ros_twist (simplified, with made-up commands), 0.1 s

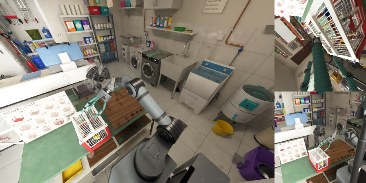R 541 145 283, -4 85 -52, 15 -51 -85, 103. Base. Camera 5 117 845, 59 -47 -66, -62 -78 0

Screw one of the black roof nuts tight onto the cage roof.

twist: {linear: {x: -0.047, y: -0.238, z: -0.047}, angular: {x: -0.39, y: -0.51, z: 0.36}}
gripper: {position: 0.063}
cmd_vel: {linear: {x: 0.000, y: 0.000}, angular: {z: 0.00}}
